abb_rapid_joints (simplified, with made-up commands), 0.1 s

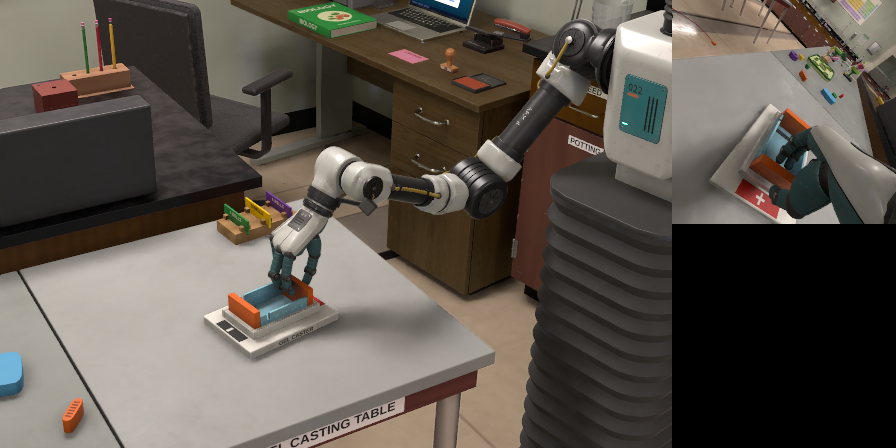R joints 31 13 84 13 -76 -4, 599 -324 60, 2 -3 -100, 100 3 2, 28, tips 15 25 124, 24 68 125, 6 68 125, -10 42 60, -22 41 54. Torso joints 381. Base. Camera 1570 946 1058, -56 -67 -48, -77 64 1
MoveAbsJ [31.3,13.4,83.6,13.3,-76.0,-3.7], v10, fine, tool0;
g_MoveTo 28.1;
Set_thumb [14.6,25.3,124.1];
Set_index [23.7,68.4,125.1];
Set_middle [6.1,68.3,124.6];
Set_ring [-9.8,42.3,59.8];
Set_little [-21.9,40.5,54.4];
Set_torso [381.1];
Set_base [0.0,0.0,0.0];

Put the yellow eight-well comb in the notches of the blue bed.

MoveAbsJ [31.8,13.4,84.3,13.2,-77.2,-3.6], v30, fine, tool0;
g_MoveTo 28.6;
Set_thumb [14.8,24.6,124.2];
Set_index [23.7,69.0,125.2];
Set_middle [6.1,68.8,125.5];
Set_ring [-9.9,40.5,64.0];
Set_little [-21.0,39.0,58.3];
Set_base [0.1,-0.2,0.0];
